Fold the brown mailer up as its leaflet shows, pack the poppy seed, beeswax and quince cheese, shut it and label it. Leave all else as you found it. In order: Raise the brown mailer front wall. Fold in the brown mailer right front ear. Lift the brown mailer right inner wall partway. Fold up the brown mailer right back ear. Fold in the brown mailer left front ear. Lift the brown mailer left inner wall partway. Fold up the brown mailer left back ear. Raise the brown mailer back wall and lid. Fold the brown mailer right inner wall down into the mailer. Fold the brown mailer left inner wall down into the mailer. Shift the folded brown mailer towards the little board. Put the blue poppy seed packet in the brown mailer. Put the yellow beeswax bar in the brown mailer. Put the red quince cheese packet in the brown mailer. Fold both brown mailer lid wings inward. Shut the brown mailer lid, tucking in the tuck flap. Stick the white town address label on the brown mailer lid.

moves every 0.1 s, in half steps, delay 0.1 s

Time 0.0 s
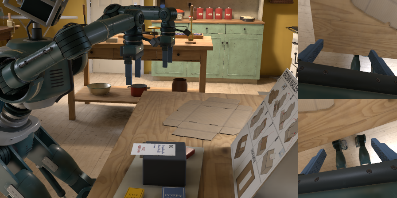C515 R489579602499600500477500403110e449535539 L524580689501600499477499403110e463529733

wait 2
L500498506
L500496511
L499492518499500499500
L499490527499500496500e482496516
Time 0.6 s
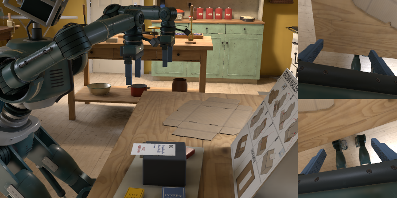C515 R489579602499600500477500403110e449535539 L524579691501600499477499403110e463529734

L497488534499502496500e477494517
L494484540497502497500e475498520
L493484547497502497500e472502523
L490482552499502496500e467502527
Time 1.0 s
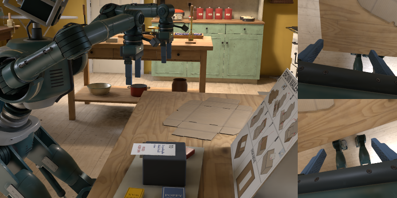C515 R489579602499600500477500403110e449535539 L524576699504600497476498403110e458529738

L484482555497502497500e465504530
L481484558497504497500e463508531
L479486561494506497500e460512531
L474488562493506499500e459516532
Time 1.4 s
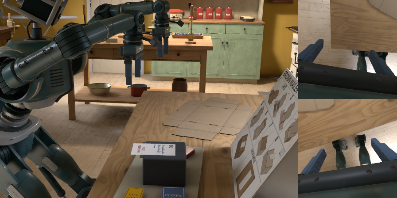C515 R489579602499600500477500403110e449535539 L520573711506600495473497404110e451530744

L472494559493508499500e459522532
L469500557492510497500e460528534
L469504551489512497500e460534534
L469508545487516499500e466538531
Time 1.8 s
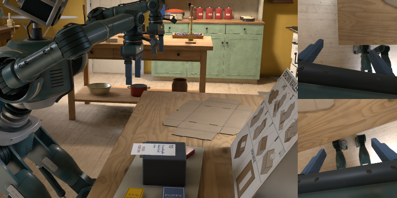C515 R489579602499600500477500403110e449535539 L514572724508599487467491406110e441535752

L469516540487520499500e469542528
L472522531486522497500e474548525
L474524523486524497500e480552523
L479526513484528496500e489556520
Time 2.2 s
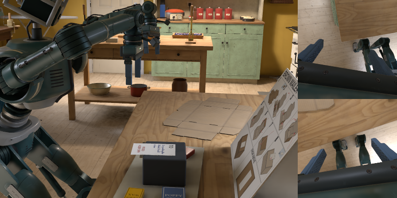C515 R489579602499600500477500403110e449535539 L507575732507597475453482414110e434545758

L483528500483532494500e496556516
L486530489483536494500
L492530480484538493500e510558507
L501526476486536491500e521552501
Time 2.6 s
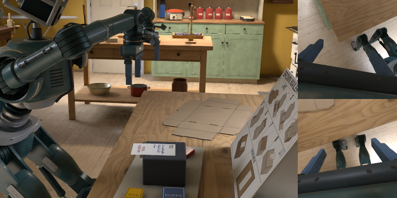C515 R489579602499600500477500403110e449535539 L504581731504592462432475431110e433558762

L513524473490530490500e528546497
L524524473496520490500e531544494
Re499498499 L534522469497514489500e535536490
L541520462497514489500e541530487
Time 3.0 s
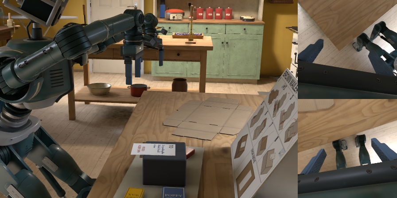C515 R489579602499600500477500403110e449535539 L509587725503590456417477449110e440570761

L545516455497518489500e547524485
L544514448499522490500e551514480
L541506445500524489500e551506477
L540500441501524487500e551502475
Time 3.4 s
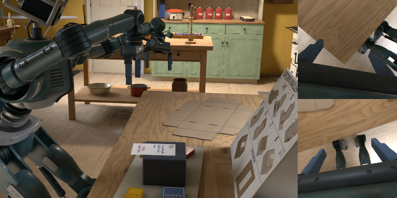C515 R489579602499600500477500403110e449535539 L517590715503589454410482461110e448573758

L537496441504524487500e550494473
L535490442506524486500e547486473
L533484445509524486500e545480472
Re500500500 L530482451511522486500e540476472
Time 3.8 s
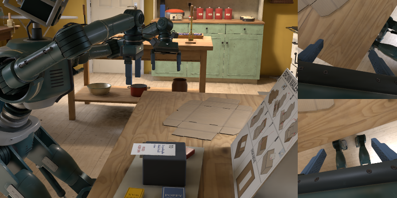C515 R489579602499600500477500403110e449535540 L526588701503591458402494480110e461571750

L527478453511522486500e534472472
L524476459511520486500e530468473
L521476462513518487500e526466475
L518476468513516487500e520466477
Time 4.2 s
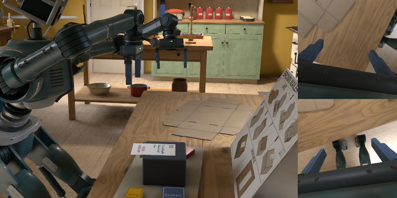C515 R489580602499600500477500403110e449535539 L531584693506593465400504494110e467566745

L514474472513516487500e520470477
L511474475511516489500e514468480
L509476477513514490500e514470480
L506480483511512492500e511474483
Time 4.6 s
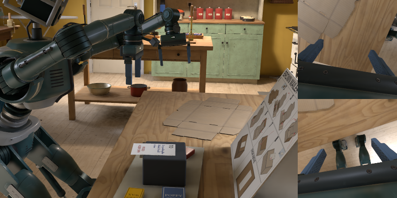C515 R489579602499600500477500403110e449535540 L534578687510596472401513507110e471559740

L504482484508512494500e504474487
L503484489507510496500
L503488492507506496500
L503492494504504496500
